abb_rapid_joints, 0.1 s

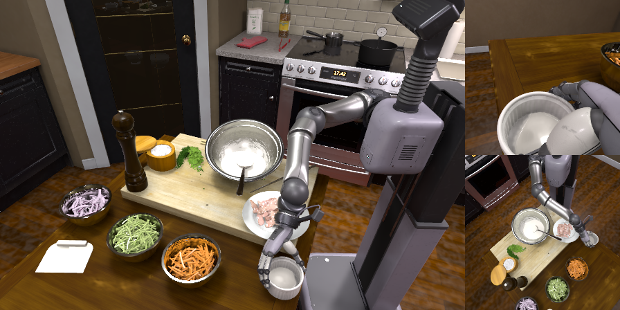R joints 93 -23 76 57 86 30 -101, 427 403 951, -33 58 -75, 90 43 -7, 81, tips 13 -8 104, 18 91 101, 3 90 105, -11 89 102. Torso joints 752. Camera 555 830 1613, 1 -81 -59, -100 -2 1
MoveAbsJ [93.2,-22.9,76.2,57.2,85.7,30.1,-101.2], vmax, fine, tool0;
g_MoveTo 80.6;
Set_thumb [13.5,-7.5,103.6];
Set_index [17.7,91.2,101.2];
Set_middle [3.3,89.6,105.0];
Set_ring [-10.7,89.4,102.0];
Set_torso [751.9];

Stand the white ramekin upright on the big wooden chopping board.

MoveAbsJ [93.4,-22.8,76.7,56.9,86.3,30.6,-101.9], vmax, fine, tool0;
g_MoveTo 70.5;
Set_thumb [9.5,7.5,105.6];
Set_index [16.9,87.4,103.2];
Set_middle [4.3,75.6,106.0];
Set_ring [-10.6,84.2,103.2];
